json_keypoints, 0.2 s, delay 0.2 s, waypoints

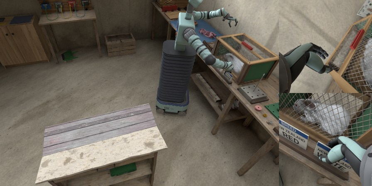R 482 -239 43, -20 32 -92, 91 40 -6, 16, tips 13 26 104, 18 55 105, 3 55 105. L 512 148 395, 37 -1 -93, -93 1 -37, 33, tips 12 -16 104, 18 -62 105, 3 -62 105. Base. Camera -207 -1859 1241, -11 70 -71, 99 15 0
{"right": {"points": [506.8, -277.8, 153.4, 465.9, -246.2, 43.6, 498.8, -231.7, 41.4], "thumb": [12.6, 26.4, 103.9], "index": [17.7, 54.6, 104.8], "middle": [3.3, 55.4, 104.9]}, "left": {"points": [467.0, 149.3, 506.1, 486.9, 148.3, 384.8, 536.4, 147.7, 404.7], "thumb": [12.2, -16.2, 103.9], "index": [17.7, -61.9, 105.4], "middle": [2.9, -62.5, 104.9]}, "base": [0.0, 0.0, 0.000]}

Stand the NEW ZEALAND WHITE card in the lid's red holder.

{"right": {"points": [506.6, -277.3, 148.6, 470.2, -244.0, 38.4, 494.6, -233.3, 36.8], "thumb": [12.7, 30.5, 104.6], "index": [17.6, 47.8, 105.8], "middle": [3.5, 50.3, 105.5]}, "left": {"points": [467.3, 151.2, 506.3, 486.0, 148.7, 384.8, 536.5, 148.8, 404.7], "thumb": [11.9, -16.2, 103.9], "index": [17.7, -61.8, 105.4], "middle": [1.5, -63.5, 105.9]}, "base": [0.1, -0.2, 0.000]}
